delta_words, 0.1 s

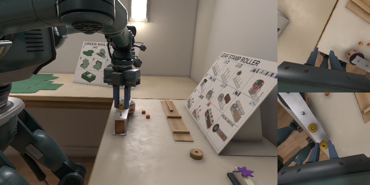R -49 229 631, 0 100 -1, 93 0 -37, 25. L -49 198 984, 1 100 -1, 25 -1 -97, 36. Base. Camera 328, 1 28 96, 100 -3 0

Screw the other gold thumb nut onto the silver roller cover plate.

R left 2 down 1 near 5 tipaway 0 close 25 B500500500
